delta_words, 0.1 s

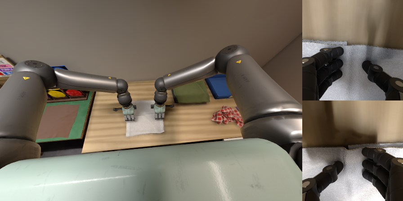R 56 703 315, 1 100 -4, 8 -4 -100, 32, tips 0 -25 145, 23 24 146, 0 24 146, -23 24 146. L -151 703 303, 0 100 -4, -8 4 100, 32, tips 0 26 145, 23 -24 146, 0 -24 146, -23 -25 146. Base. Head -5 58. Camera 1485, 0 85 53, 100 0 0

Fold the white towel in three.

R down 3 near 2 tipaway 0 close 8t500505500i500497501m500496501r500495500 L down 3 near 3 tipaway 0 close 7t500495500i500505500m500503500r500503500 B500500500
